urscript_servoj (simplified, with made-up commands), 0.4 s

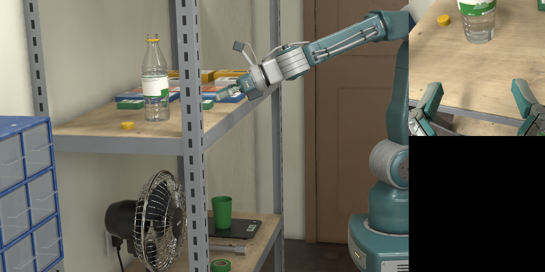R joints -17 -15 123 -75 19 -96, 488 79 588, 93 -5 -37, -7 -100 -4, 70. Camera 497 1683 862, 2 -97 -23, -100 -1 -4
servoj([-0.2994, -0.2611, 2.1434, -1.3031, 0.3362, -1.6781])
rq_move(1)

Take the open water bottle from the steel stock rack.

servoj([-0.0207, -0.1501, 2.0253, -1.5378, -0.1798, -1.6459])
